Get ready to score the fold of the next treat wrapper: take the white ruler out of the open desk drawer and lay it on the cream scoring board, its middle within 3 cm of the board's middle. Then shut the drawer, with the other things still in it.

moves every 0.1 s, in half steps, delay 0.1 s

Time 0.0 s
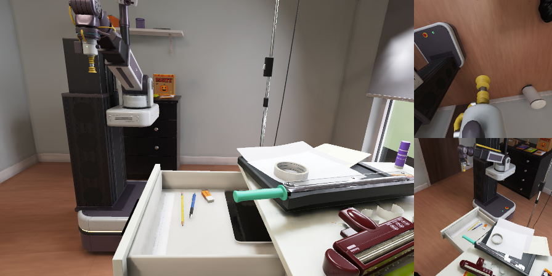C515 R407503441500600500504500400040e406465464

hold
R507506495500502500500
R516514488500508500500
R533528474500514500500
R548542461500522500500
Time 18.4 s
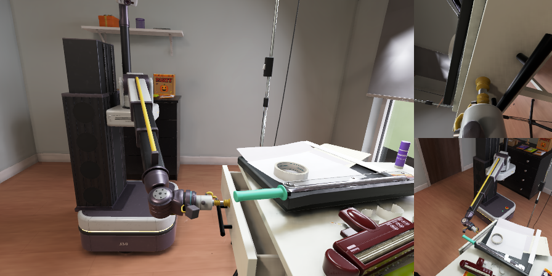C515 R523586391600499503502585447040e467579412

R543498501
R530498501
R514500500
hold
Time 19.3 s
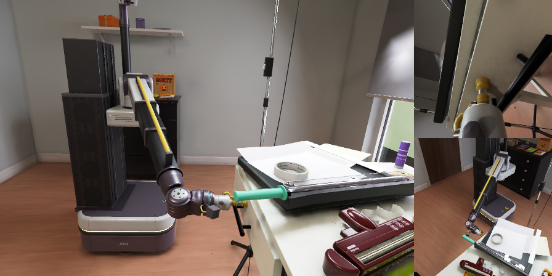C515 R532586391600500503502585447040e474578412

R513500501
R513500501
R513500501
R510500500
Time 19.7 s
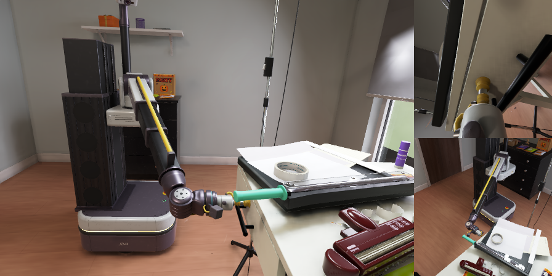C515 R534586391600500503502585447040e476578412

R510500500
R512500499
R513500501
R513500501
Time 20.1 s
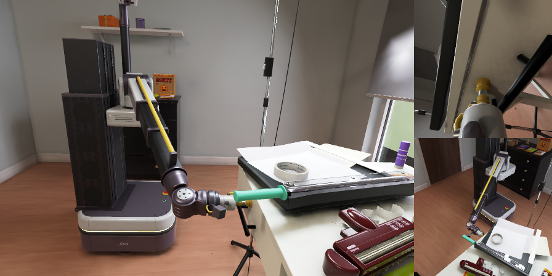C515 R535586391600500503502585447040e477579412

R513500501
R500500500
hold
R503500500
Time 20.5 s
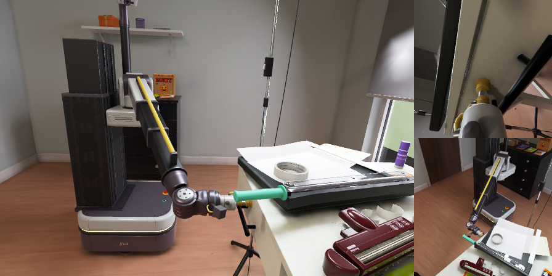C515 R535586391600500503502585447040e477579412

R504500499
hold
hold
R483500500
R460500499
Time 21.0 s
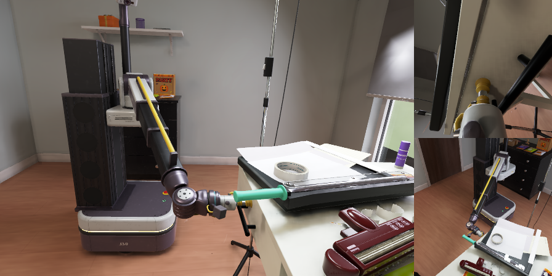C515 R535586391600500503502585447040e476578412

R433500499
R414500497
R406500496
R414500497
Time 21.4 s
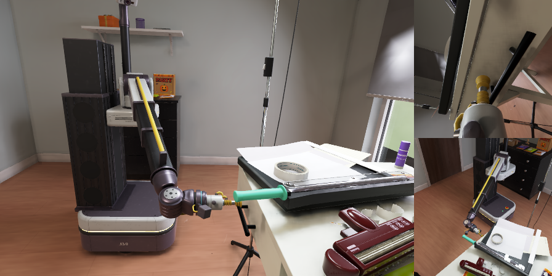C515 R521586391600499503502585447040e462578412

R436500496
R457500499
R482500498
hold
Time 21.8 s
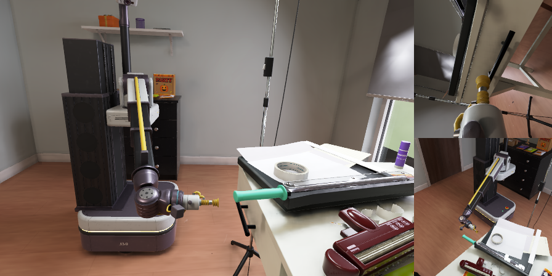C515 R509586390600500503502585447040e454578412

hold
hold
hold
hold
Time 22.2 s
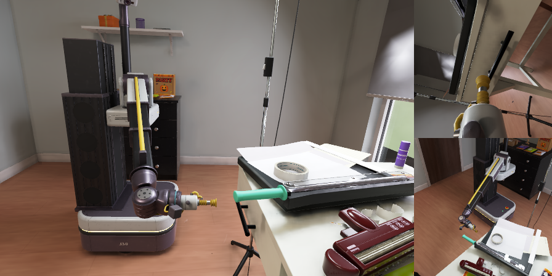C515 R509586390600500503502585447040e453578411

hold
hold
hold
hold
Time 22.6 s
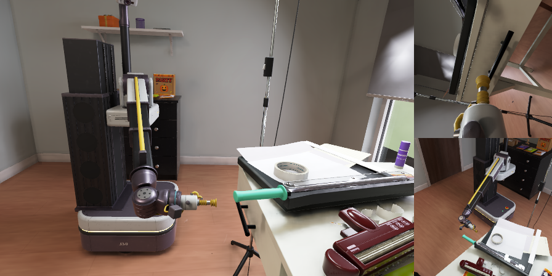C515 R509586390600500503502585447040e453578411

hold
hold
hold
hold
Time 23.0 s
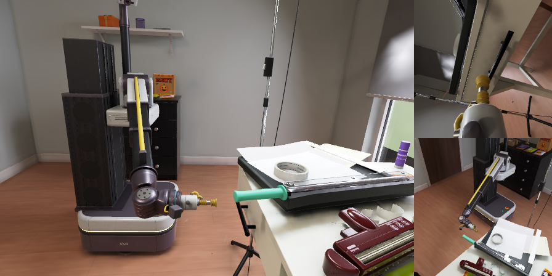C515 R509586390600500503502585447040e453578411

done
